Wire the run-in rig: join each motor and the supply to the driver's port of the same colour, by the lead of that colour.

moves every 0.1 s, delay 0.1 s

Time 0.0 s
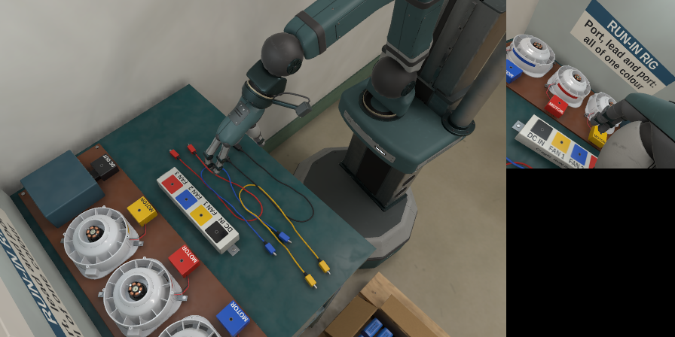C558 R492673365500600500417500444096t515488623i521606624m504606625e586605434

hold
Rm500498500
Ri498500500m500481499
Ri496500500m500456485
Ri495500500m501445462
Rm502460457
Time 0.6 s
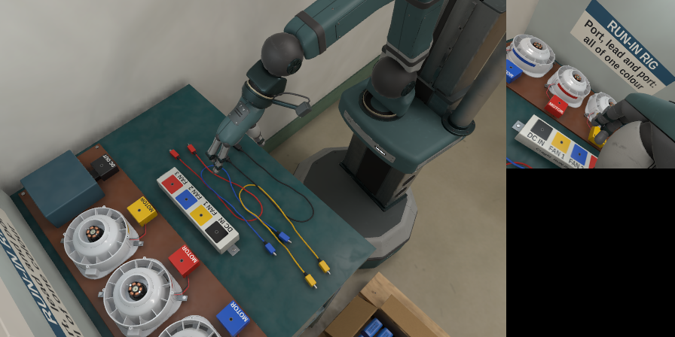C558 R492673365500600500417500444085t515488623i518605624m504571617e586605434

Ri498500500m502483469
Rm501496487
Rm500499494
Rm500500496
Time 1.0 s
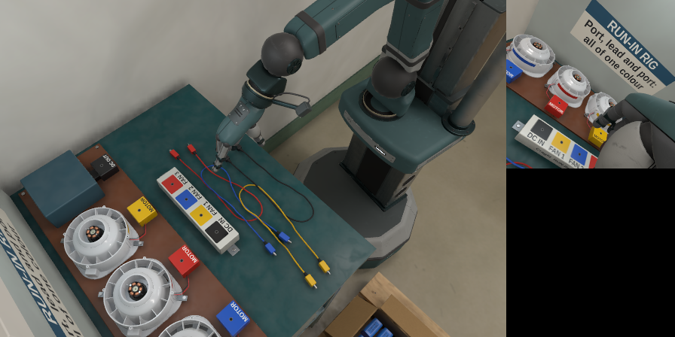C558 R492673365500600500417500444072t515488623i516605624m506544578e586605434

R500498500
R500494500e500494500
R500488500m500500499e500487500
R500483500e500481500
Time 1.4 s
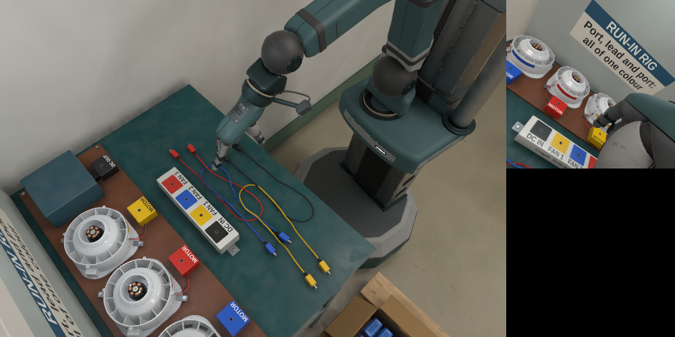C558 R492672365500600500417500444072t515488623i516605624m506544575e586605434

R500478500e500479500
R500474500e501479500
R500475500e501480500
R500478500e500480500
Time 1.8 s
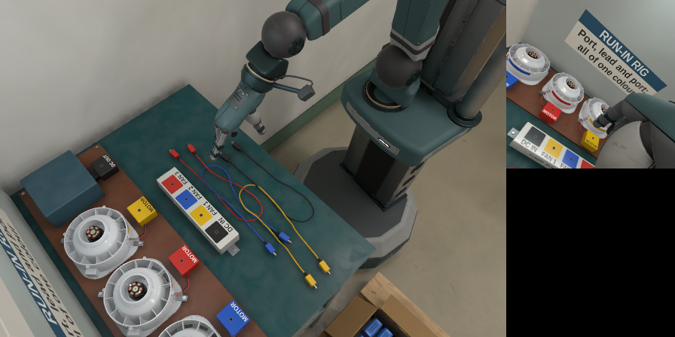C558 R492661365500600500417500444072t515488623i516605624m506544574e586596434

R500479500e500480500
R500481500e500480500
R500481501e500480500
R500482500e500480500
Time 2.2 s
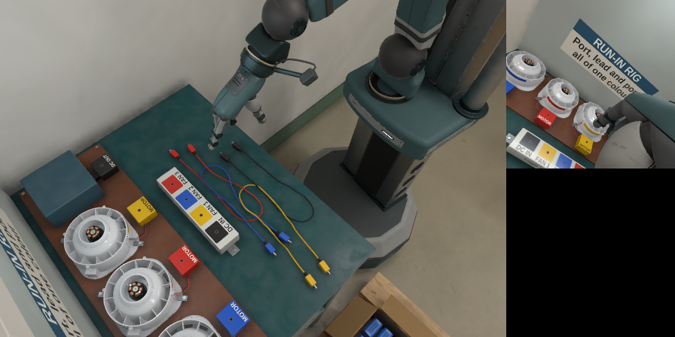C558 R492652365500600500417500444072t515488623i516605624m506544574e586587434

R500481500e500480500
R500480500e500480500
R500479500e500480500
R500480500e500480500
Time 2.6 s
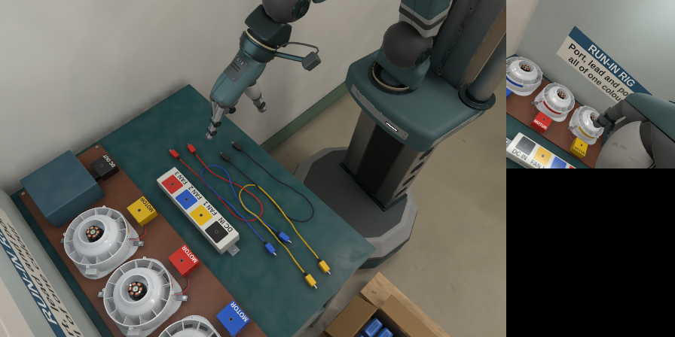C558 R492644365500600500417500444072t515488623i516605624m506544574e586578434

R500480500e500480500
R500481500e500480500
R500480500e500480500
R500481500e500480500
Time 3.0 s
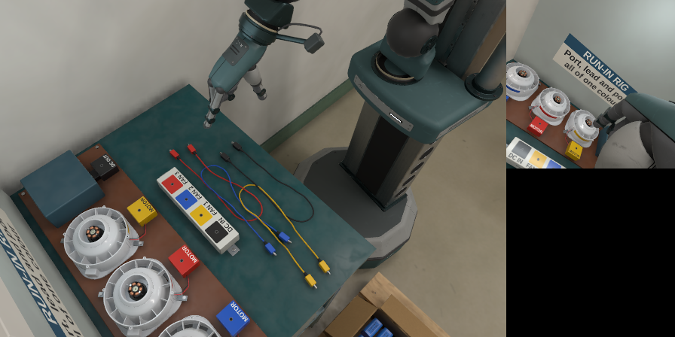C558 R492635365500600500417500444072t515488623i516605624m506544574e586569434

R500483500e500480500
R500489500e499482499
R500495500
hold
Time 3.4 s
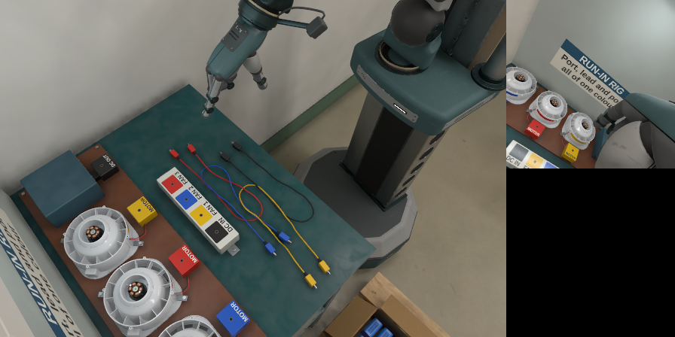C558 R492628365500600500417500444072t515488623i516605624m506544574e586561434

hold
hold
hold
R501509498t500503501i500497501
R502521495499500500500t500512501i500489501
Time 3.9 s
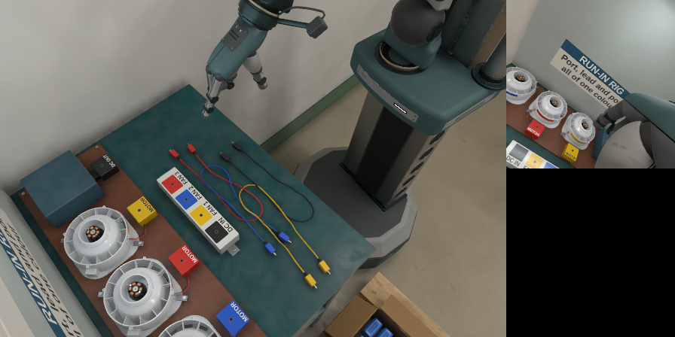C558 R492628365500600500417500444072t515488623i516605624m506544574e586560434

R504535491498500499500i500489501
R505546488498501499500t500512500i500487500
R506554486497501499500t500511500i500487500
R507559485497501498500t500513500i500487500
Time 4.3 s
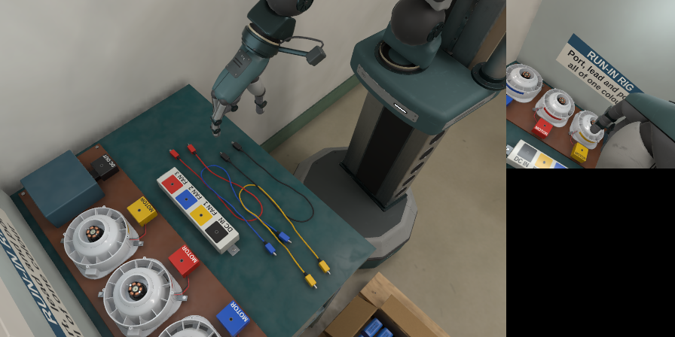C558 R494643362501600497417500444053t515500624i516592625m506544574e583561431

R508561485497501498500t500513500i500488500
R508561484497501498500t500504500i500496500
R508561484496501498500t501514498i501486498m500500498
R508560484496501498500t500502500i500498500m500499500
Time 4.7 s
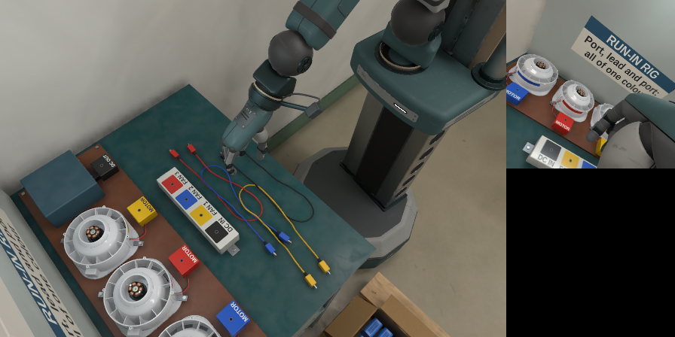C558 R497669355504600493416500446032t515514624i516578625m506544574e572565422

R508560484497501498500t500499500m500500501
R508560484497501498500t500497501i499505501m500500501
R508557485497501499500
R507552486497501499500t500501500
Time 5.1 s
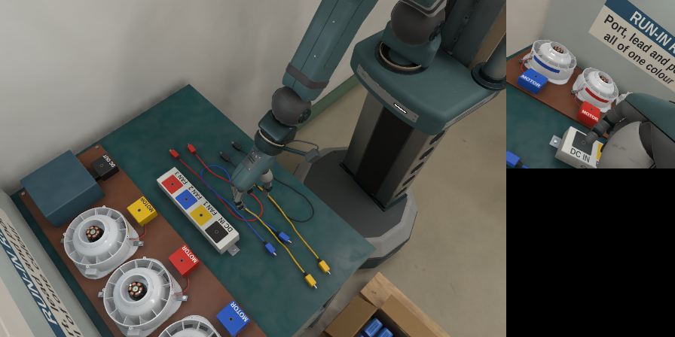C558 R501696348507599489415500447028t515516624i516575625m506543574e559574408

R506543488498501499500
R505535490498500499500
R505525492
R504516494499499500500
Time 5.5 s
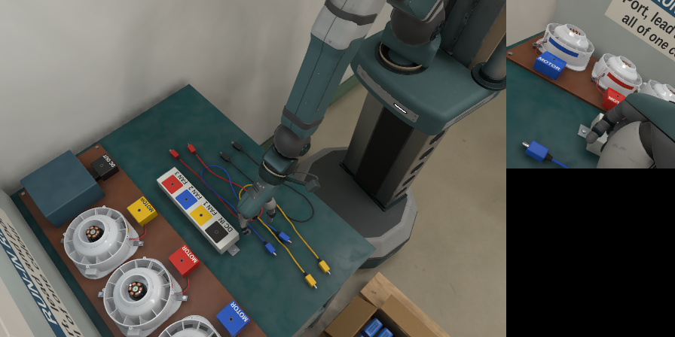C558 R503716342509599486415500448027t516517624i515576625m506543574e550586396

R502507497
hold
hold
hold
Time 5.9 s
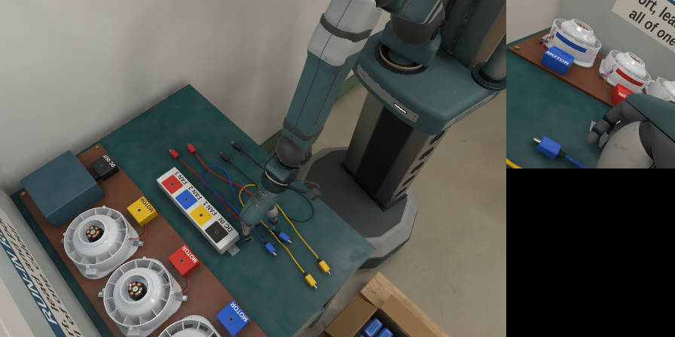C558 R504720341509598485415500447027t516517624i515576625m506543574e549589394

hold
R502502496500499500500t500505500i500495500
R505504491500498500500
R508506488500497500500i500495500
R509507488500497500500t500504500i500495500
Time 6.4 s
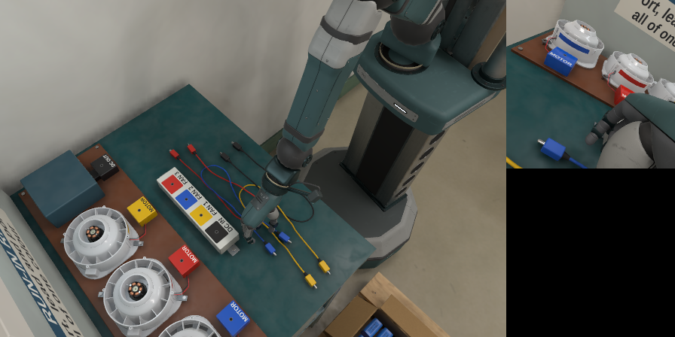C558 R505721340509598485416500446024t516520624i515574626m506543574e549590392

R507507490500497500500t500504500i500495500
R505507491500498500500t500504500i500495500
R504506494t500504500i500495500
R503504497500499500500t500504500i500495500
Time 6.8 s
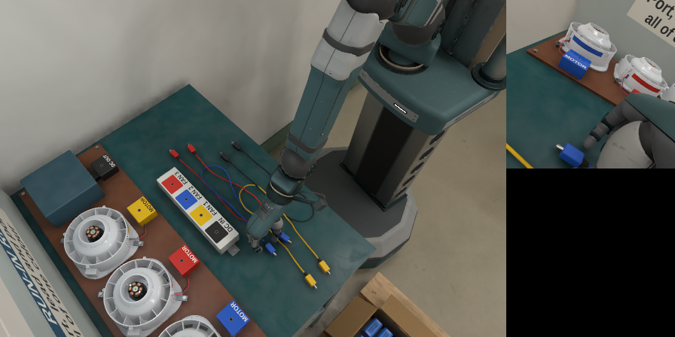C558 R508724335510598486418500443016t516524624i516568626m506543574e549593389

R502502498t499504500i500494500
Rt500505500i500494500
Rt500505500i500494500
Rt501506500i501494500
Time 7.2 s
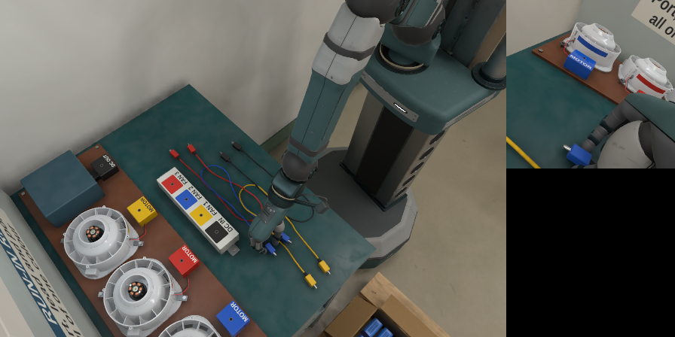C558 R509725334510598486419500442010t514528625i516562626m506543574e549594388

Rt501507500i501494500
R499502500499501500500t500507500
R498502501494508497500t501505498i501496498m500500499
R497503502489516494500m500500498
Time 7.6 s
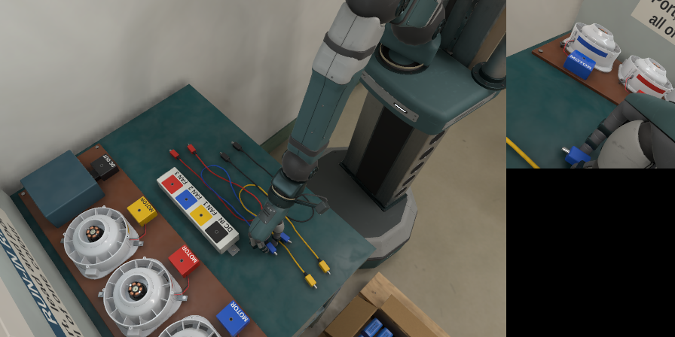C558 R509725333510598486419500442004t515531625i516557627m506543574e549594388

R497504502485520492500i500497498m500500497
R497504502482522492500
R497504502479521493500
R498505502477520495500
